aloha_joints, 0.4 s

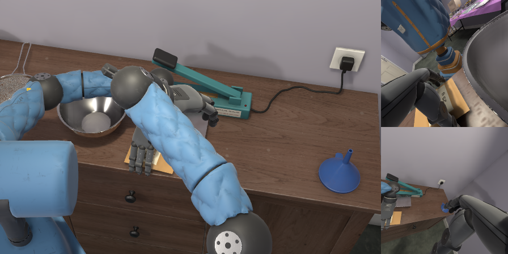R joints 136 6 -84 94 -87 96 -91, 428 60 429, 0 0 -100, 100 0 0, 96, tips 17 -13 122, 29 106 124, 6 107 125, -18 107 121. L joints 64 42 -65 72 102 -102 -112, 469 288 14, -4 0 -100, 77 64 -3, 96, tips 17 12 122, 29 -105 124, 6 -105 125, -18 -105 121. Torso joints 326. Camera 45 -472 1303, 37 47 -80, 81 -58 3
[1.122, 0.732, -1.132, 1.260, 1.781, -1.781, -1.951, 1.00, 0.017, 0.012, 0.122, 0.029, -0.105, 0.124, 0.006, -0.105, 0.125, -0.018, -0.105, 0.121, 2.369, 0.097, -1.463, 1.643, -1.524, 1.680, -1.590, 1.00, 0.017, -0.013, 0.122, 0.029, 0.106, 0.124, 0.006, 0.107, 0.125, -0.018, 0.107, 0.121, 0.326]

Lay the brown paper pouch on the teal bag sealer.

[1.122, 0.730, -1.132, 1.256, 1.783, -1.782, -1.954, 0.77, 0.017, 0.002, 0.124, 0.028, -0.096, 0.125, 0.006, -0.100, 0.125, -0.017, -0.095, 0.121, 2.369, 0.096, -1.463, 1.642, -1.524, 1.680, -1.591, 1.00, 0.017, -0.013, 0.122, 0.029, 0.106, 0.124, 0.006, 0.107, 0.125, -0.018, 0.107, 0.121, 0.326]
